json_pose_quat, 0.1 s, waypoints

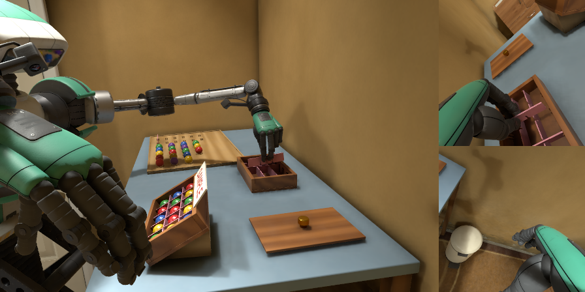R 519 -377 216, 0 0 -100, 100 0 0, 96, tips 15 -12 123, 21 106 124, 4 106 125, -13 107 122, -28 104 102. L 648 317 77, 8 -5 -100, -38 92 -8, 0, tips 15 -41 125, 23 -53 126, 6 -54 125, -10 -41 57, -22 -42 51. Base. Camera 700 -593 377, -20 94 -28, 98 19 -5
{"right": {"position": [0.519, -0.377, 0.216], "rotation": [0.000, -0.707, -0.707, 0.000], "gripper": 0.096, "thumb": [0.015, -0.012, 0.123], "index": [0.021, 0.106, 0.124], "middle": [0.004, 0.106, 0.125], "ring": [-0.013, 0.107, 0.122], "little": [-0.028, 0.104, 0.102]}, "left": {"position": [0.648, 0.317, 0.077], "rotation": [0.037, -0.195, 0.980, -0.031], "gripper": 0.000, "thumb": [0.015, -0.041, 0.125], "index": [0.023, -0.053, 0.126], "middle": [0.006, -0.054, 0.125], "ring": [-0.010, -0.041, 0.057], "little": [-0.022, -0.042, 0.051]}, "base": [0.000, 0.000, 0.000]}

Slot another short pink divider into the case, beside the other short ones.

{"left": {"position": [0.648, 0.317, 0.069], "rotation": [0.036, -0.196, 0.979, -0.031], "thumb": [0.016, -0.052, 0.121], "index": [0.022, -0.046, 0.123], "middle": [0.005, -0.049, 0.123], "ring": [-0.011, -0.042, 0.056], "little": [-0.021, -0.041, 0.051]}}
